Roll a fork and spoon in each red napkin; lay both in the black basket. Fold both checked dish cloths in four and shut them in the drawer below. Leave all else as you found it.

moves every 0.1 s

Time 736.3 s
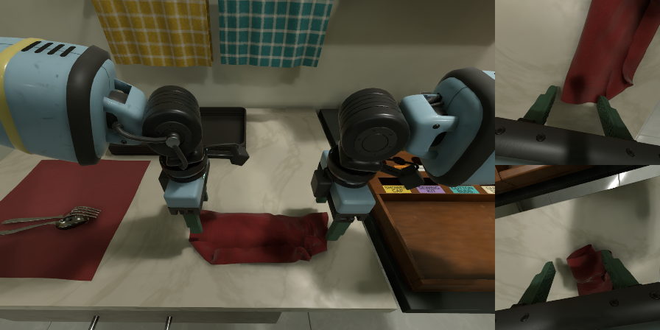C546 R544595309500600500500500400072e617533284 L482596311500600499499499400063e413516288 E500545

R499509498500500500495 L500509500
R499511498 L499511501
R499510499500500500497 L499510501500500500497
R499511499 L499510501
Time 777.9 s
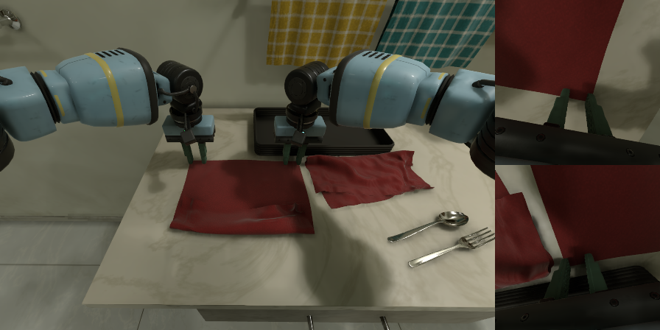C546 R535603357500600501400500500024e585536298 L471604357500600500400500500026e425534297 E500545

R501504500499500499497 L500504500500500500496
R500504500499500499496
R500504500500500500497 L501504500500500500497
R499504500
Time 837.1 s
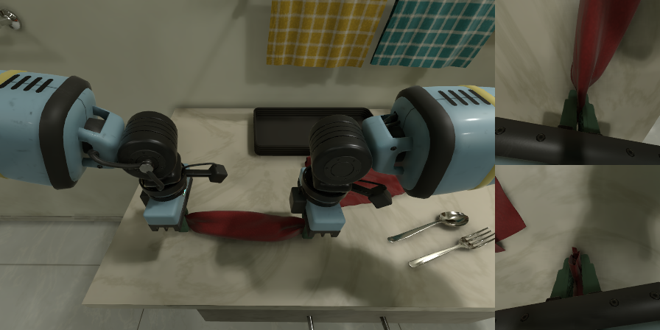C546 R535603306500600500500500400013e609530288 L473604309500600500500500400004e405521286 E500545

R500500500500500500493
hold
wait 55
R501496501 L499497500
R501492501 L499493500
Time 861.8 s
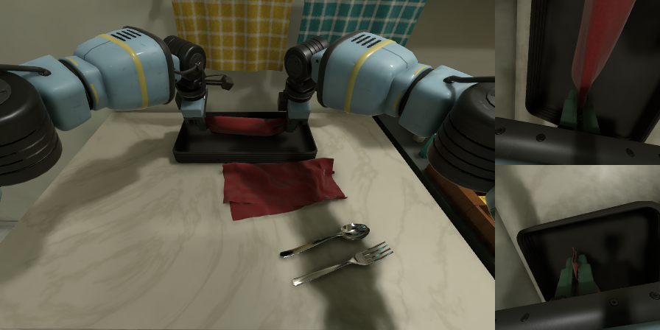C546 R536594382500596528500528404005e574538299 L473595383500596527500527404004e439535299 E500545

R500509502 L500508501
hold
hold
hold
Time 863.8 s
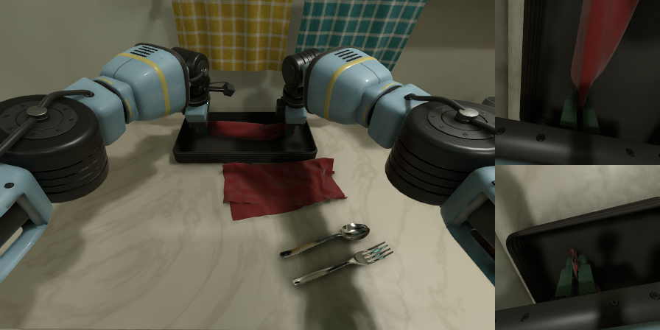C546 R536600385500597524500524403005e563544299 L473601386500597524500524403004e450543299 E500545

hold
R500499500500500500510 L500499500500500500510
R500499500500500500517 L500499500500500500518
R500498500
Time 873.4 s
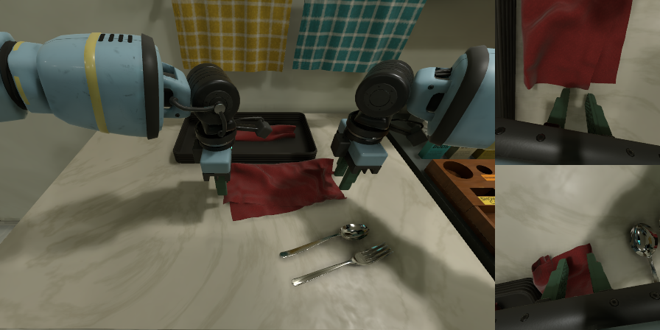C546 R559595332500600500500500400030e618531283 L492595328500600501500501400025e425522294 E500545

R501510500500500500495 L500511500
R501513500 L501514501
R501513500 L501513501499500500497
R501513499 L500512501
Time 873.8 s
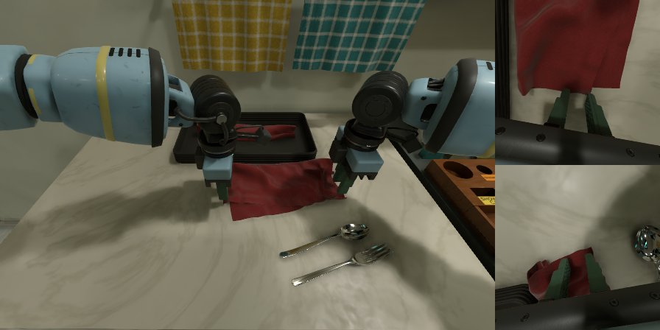C546 R559599332500600500500500400025e618534283 L493600328500600500500500400025e426525295 E500545

R501512499e501503500 L500511501
R500507500e499501500 L500507501e502503501
R500502500500500500497e499499500 L500503500e502498500
hold
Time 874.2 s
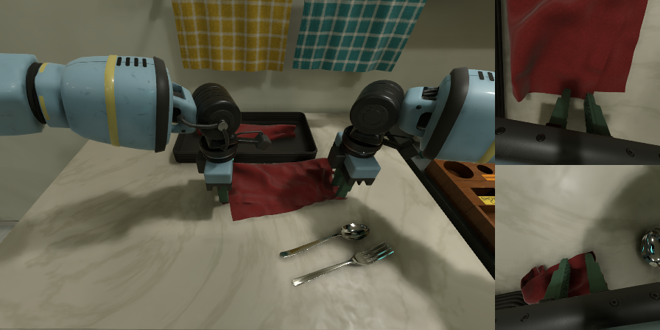C546 R559603332500600500500500400022e618535283 L493603328500600500500500400022e427526296 E500545

hold
hold
hold
R500500500 L500501500
R500502500 L500502500
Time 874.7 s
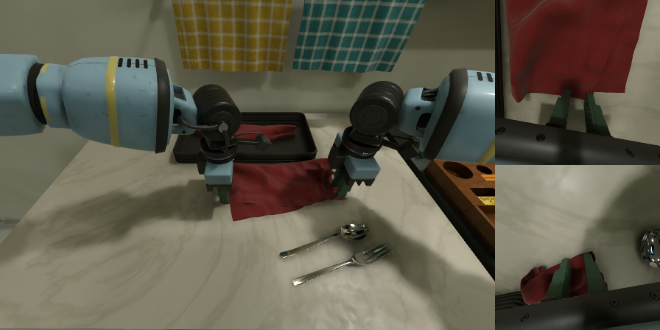C546 R559603332500600500500500400022e618535283 L493604328500600500500500400022e427526296 E500545

R500503500 L500503500
R500504500 L500504500
R500504500
L500504500500500500500
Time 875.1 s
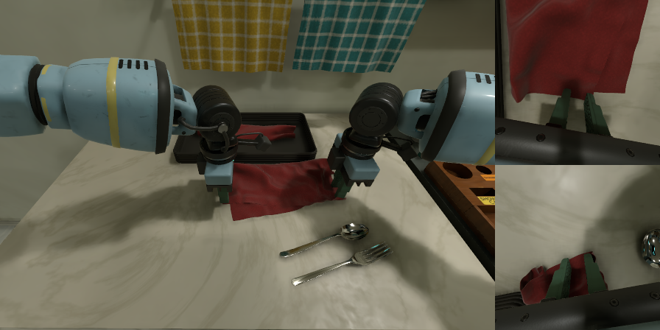C546 R559603332500600501500501400022e618535283 L493604329500600500500500400022e427526296 E500545

hold
hold
R500504500499500500497 L500503500499500500497
R500504500499500500508
L500504500
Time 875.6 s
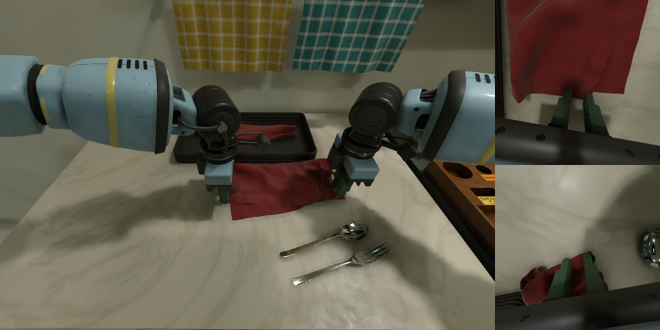C546 R559603332500600500499500400020e618535283 L493604329500600500500500400019e426526296 E500545

hold
R500504500500500500497 L500504500500500500497
hold
hold
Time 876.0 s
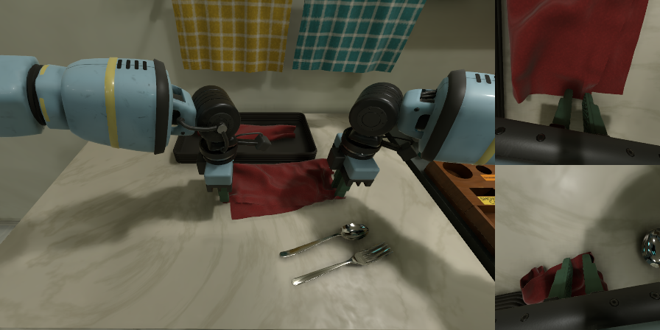C546 R559603332500600501500501400017e618535283 L493604329500600501500501400017e426526296 E500545

L500503500
R500503500499500500497 L500503500499500501497
hold
R500504500 L500504499
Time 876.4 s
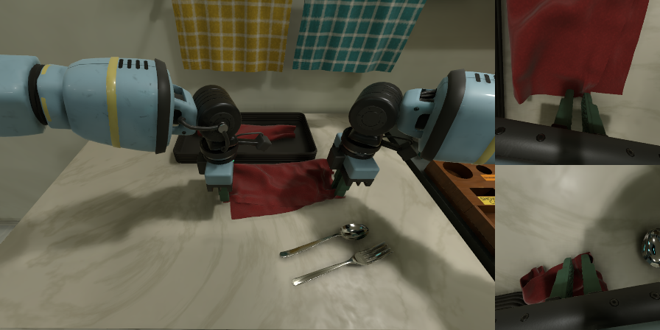C546 R559603332500600500499500400014e618535283 L493604329500600500500500400014e427526296 E500545

hold
R501504500500500500497 L500503499499500500497
hold
L499504500
hold
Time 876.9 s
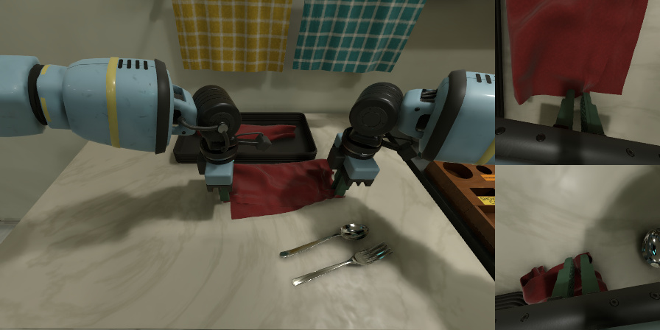C546 R559603332500600501500501400011e618535283 L493604329500600500500500400011e427526296 E500545

R500503500499500500494 L500504500500500500494
R500504500499500500494 L500504500500500500494
hold
hold
hold
hold
hold
L499503500
hold
R500503500 L500504500
hold
R500504500
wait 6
L499503500
hold
L500504500
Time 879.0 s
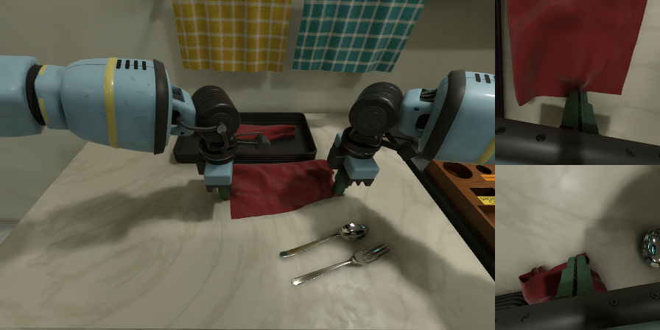C546 R559603332500600500499500400002e618535283 L493604329501600501500501400002e426526296 E500545

R500503500
hold
R500504500
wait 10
L500503500
hold
L500504500
R500503500
hold
R500504500
hold
hold
hold
hold
hold
hold
L499503500
hold
L500504500
hold
R500503500
hold
R500504500
hold
hold
hold
R500499499 L499499500499500501500
R500495499 L499495501
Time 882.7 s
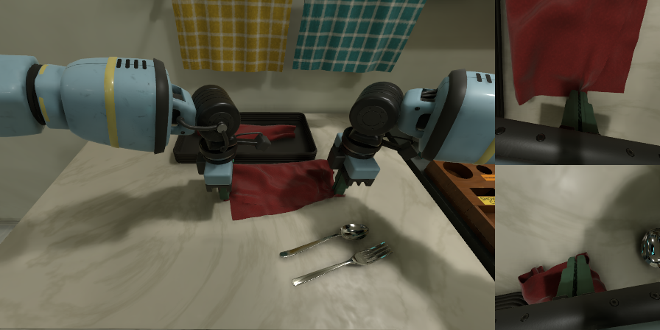C546 R559603332500600500500500400002e618535283 L492603328500600500500500400002e426526296 E500545

R500491500500499500500 L500491501
R500487500 L500488501
R500482500 L499482502
R500477500 L499477504499500500500
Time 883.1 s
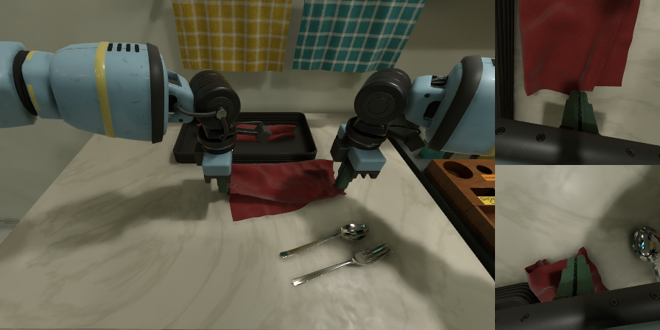C546 R559596332500600500500500400002e618533283 L492597329500600500500500400002e426524295 E500545

R500475500 L500474504
R500475501 L500475504
R500475501e498486498 L499475504
R500474500 L500475504
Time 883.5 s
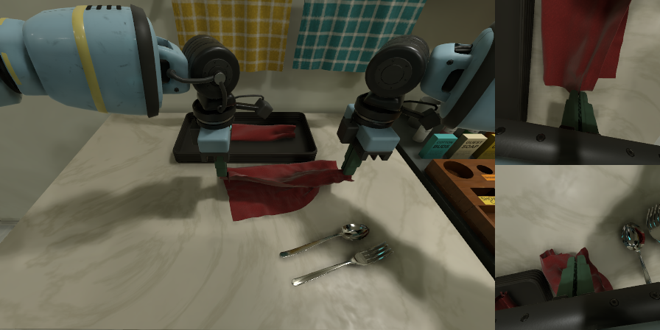C546 R559585332500600500500500400002e618528281 L492585331500600499500499400002e426519294 E500545

R500474500 L499475504
R500476500 L500476503e503487496
R500486500 L500486502
hold
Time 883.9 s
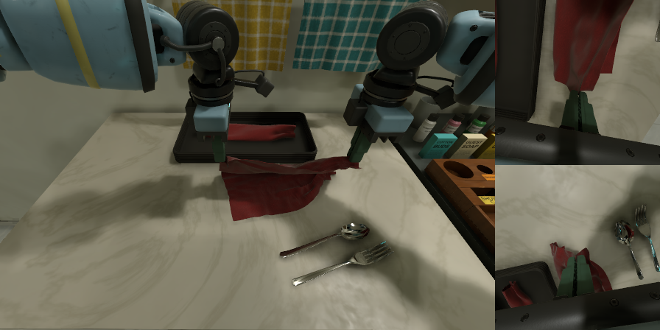C546 R559576332500600500500500400002e618524281 L492577332500600499500499400002e427515292 E500545

L500500500
hold
hold
hold
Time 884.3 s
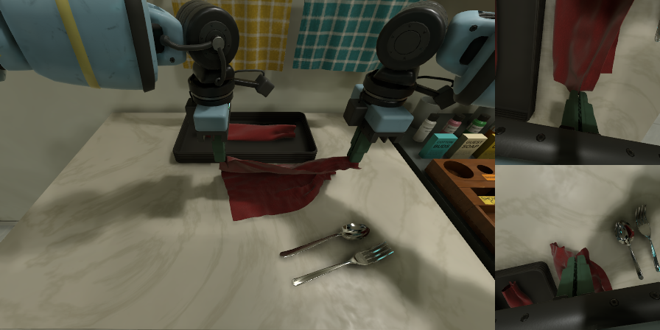C546 R559577332500600500500500400002e618524281 L492577332500600499500499400002e427514292 E500545

hold
hold
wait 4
R497487501 L497487502
R494473502 L493474503
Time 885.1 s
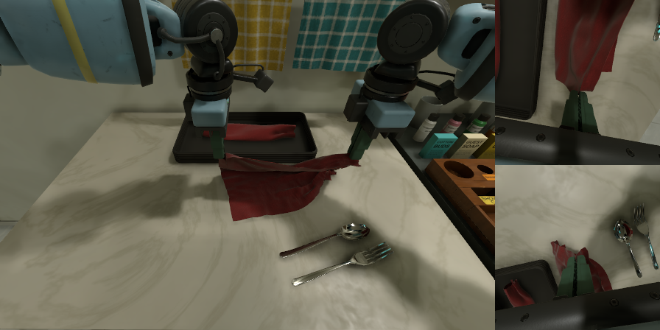C546 R558573332500600500500500400002e617523281 L491573333500600499500499400002e426514292 E500545

R493467503 L492468504
R493469503e489484502 L492469504
R493469503e489483501 L493469504
R493468502e489485501 L492468503
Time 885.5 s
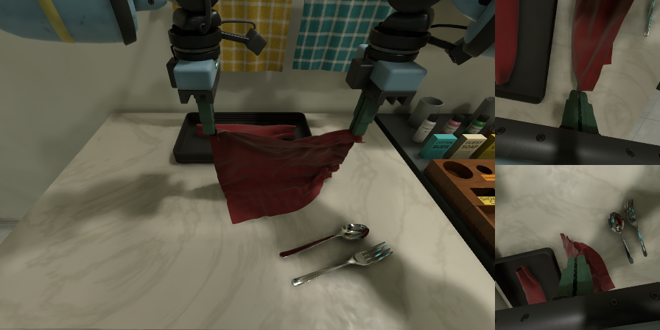C546 R555559333500600500500500400002e613517282 L488560334500600499500499400002e426509289 E500545

R493469502e488486501 L492468503
R493470502 L492469503
R493471501 L492471501500501501500
R492472499 L492473499
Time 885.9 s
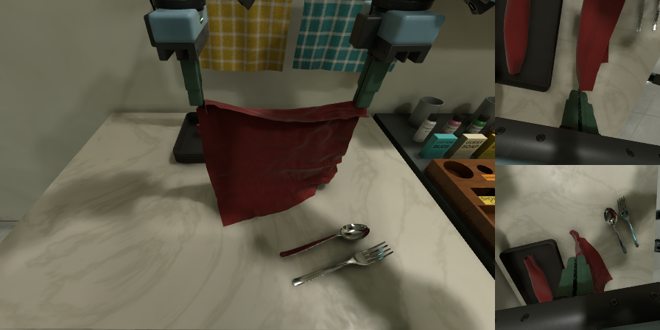C546 R552546334500600500500500400002e607511282 L484546335499600499499499400002e426504287 E500545

R492473498 L492473498
R492473497 L491474498
R492474497e487485498 L492473498e500487492
R492474498 L492473498
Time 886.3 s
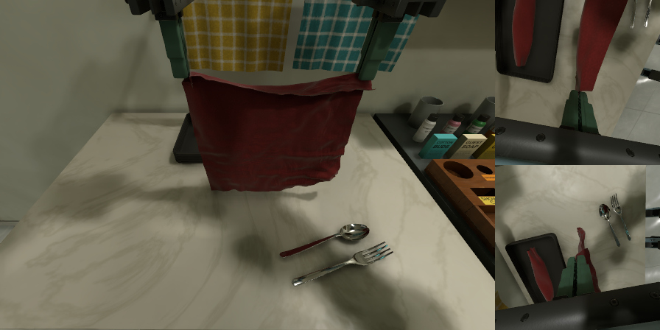C546 R549534333500600500500500400002e602505282 L480534334499600499499499400002e426499284 E500545

R492473498 L492473498
R493475498 L492476498
R496485498 L495485499
R498495499 L499495500
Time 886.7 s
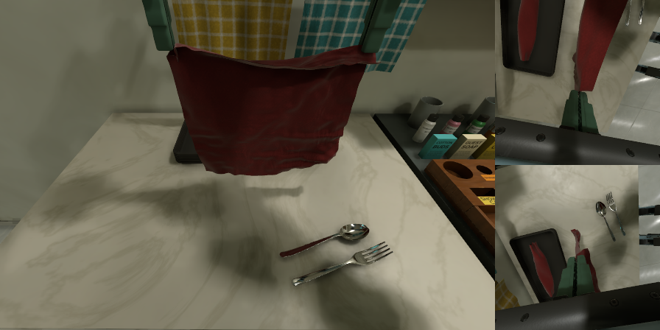C546 R546526332500600500500500400002e597501282 L478526334499600499499499400002e427496282 E500545

hold
hold
hold
hold
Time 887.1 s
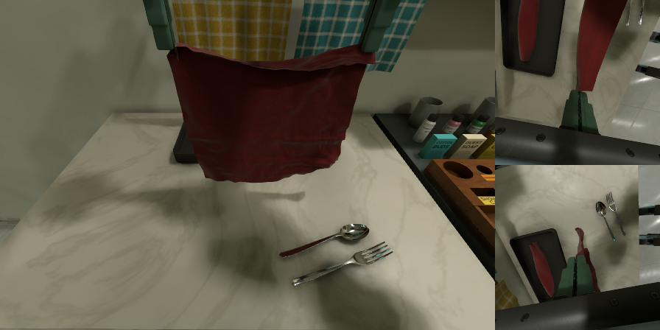C546 R546526332500600500500500400002e597501282 L478526334499600499500499400002e427496282 E500545

hold
hold
hold
hold
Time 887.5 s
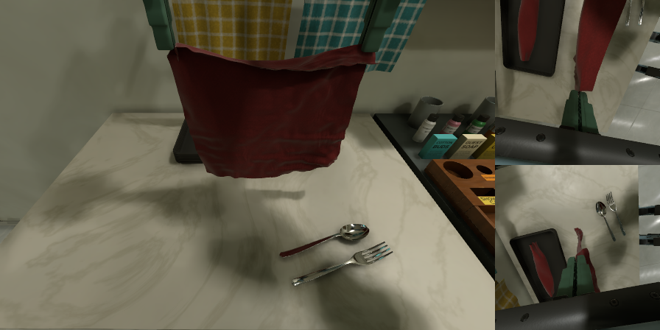C546 R546526332500600500500500400002e597501282 L478526334499600499500499400002e427496282 E500545

hold
hold
hold
hold
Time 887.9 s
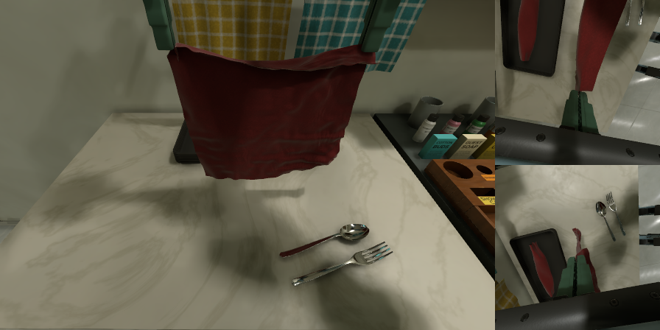C546 R546526332500600500500500400002e597501282 L478526334499600499500499400002e427496282 E500545

hold
hold
hold
hold
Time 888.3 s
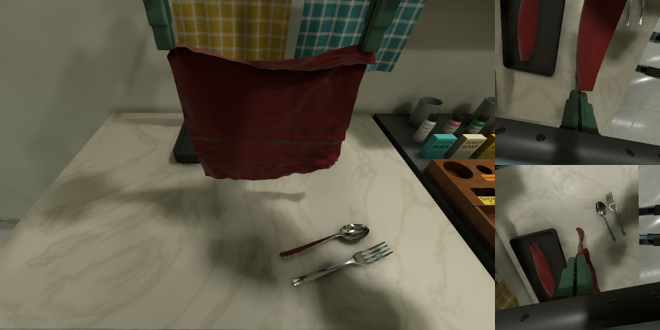C546 R546526332500600500500500400002e597501282 L478526334499600499500499400002e427496282 E500545

hold
hold
hold
hold
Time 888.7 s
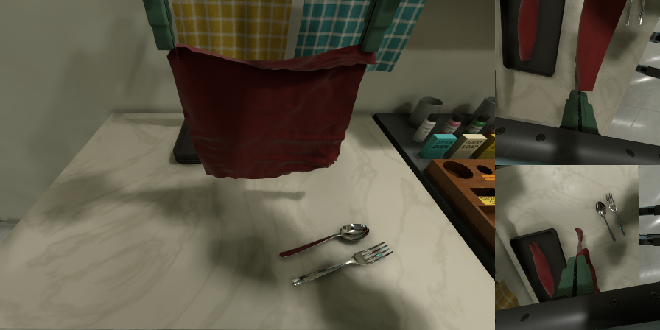C546 R546526332500600500500500400002e597501282 L478526334499600499500499400002e427496282 E500545

hold
hold
hold
hold
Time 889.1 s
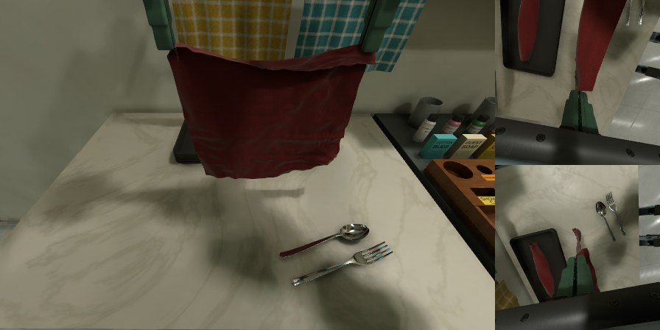C546 R546526332500600500500500400002e597501282 L478526334499600499500499400002e427496282 E500545

hold
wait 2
B499502500
B498508500
L499500499 B496516500
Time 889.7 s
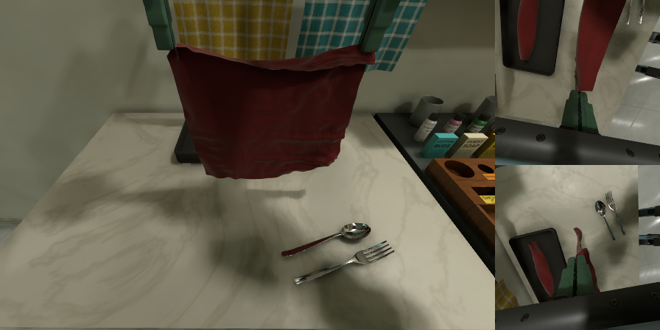C546 R546526332500600500500500400002e597501282 L478526334499600499500499400002e427496282 E500545

B494523500
B493528500
B493531500
B492532500
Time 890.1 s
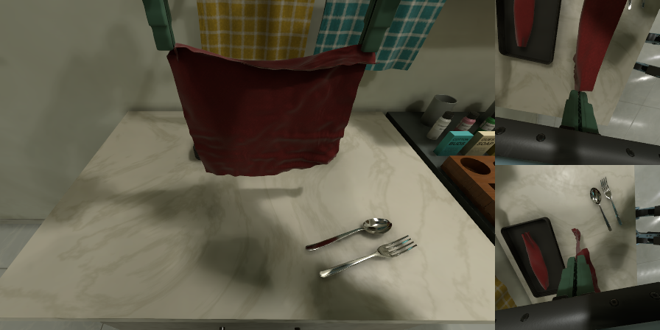C546 R546526332500600500500500400002e599501282 L478526334499600499500499400002e429496282 E500545

B492530500
B493527500
B494523500
B496516500
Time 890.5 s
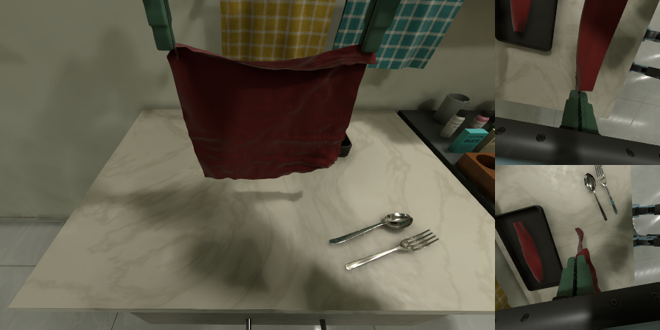C546 R546526332500600500500500400002e598501282 L478526334499600499499499400002e428496282 E500545

B498508500
hold
hold
hold
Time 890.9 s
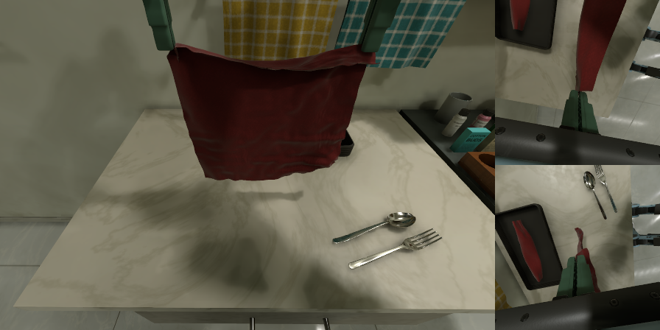C546 R546526332500600500500500400002e596501282 L478526334499600499499499400002e427496282 E500545

hold
hold
hold
hold
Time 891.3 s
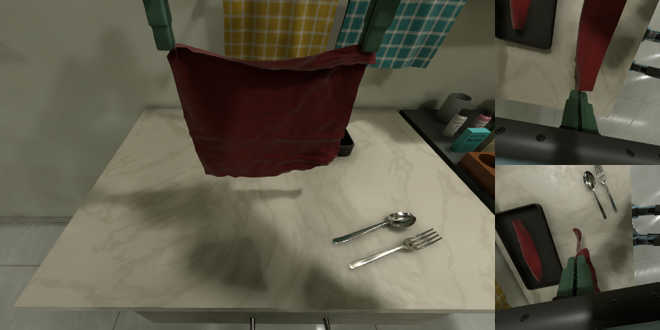C546 R546526332500600500500500400002e597501282 L478526334499600499500499400002e427496282 E500545

hold
hold
hold
hold
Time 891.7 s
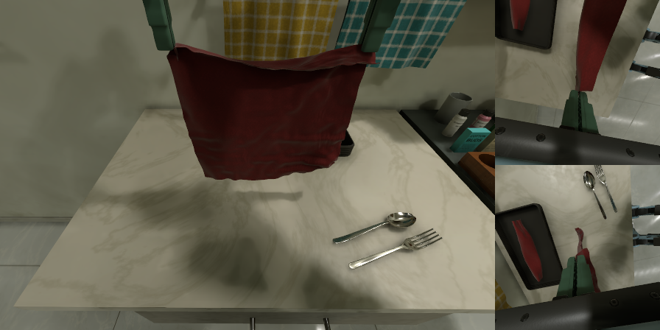C546 R546526332500600500500500400002e597501282 L478526334499600499500499400002e427496282 E500545

hold
hold
hold
hold
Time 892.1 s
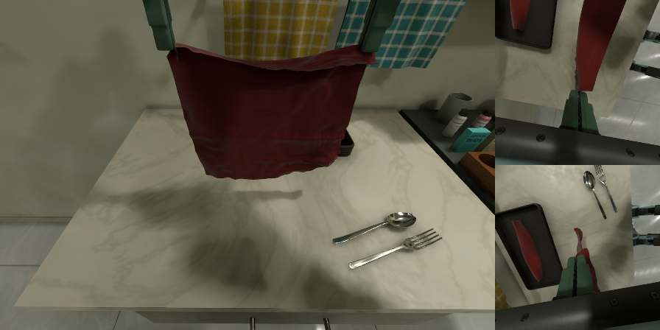C546 R546526332500600500500500400002e597501282 L478526334499600499500499400002e427496282 E500545

hold
hold
hold
R499500502 L499500502
R495499511503500500500 L494499511503500500500
